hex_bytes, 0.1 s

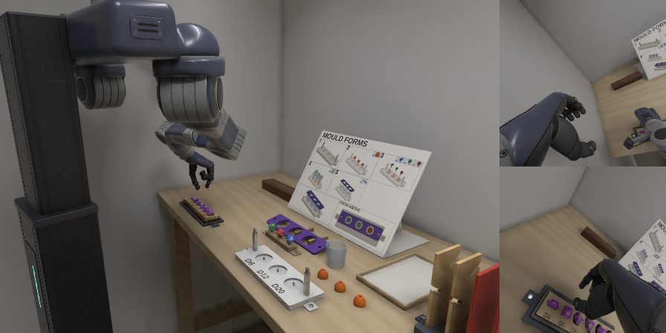R -175 392 1211, 0 100 0, 88 0 48, 9, tips 15 30 124, 15 64 126, 6 43 72, -10 40 64, -22 40 57. L -292 17 1291, 2 100 -2, -74 0 -67, 54, tips 15 -12 124, 21 -81 126, 4 -82 125, -13 -82 122, -28 -84 109. Base. Camera 469, 0 26 97, 100 1 0

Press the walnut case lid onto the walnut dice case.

7EE8177F6800800800E718008008008008008008008008008008008008008008008047FD8008008008006E4800800800800800800800800800800800800800800800800800800
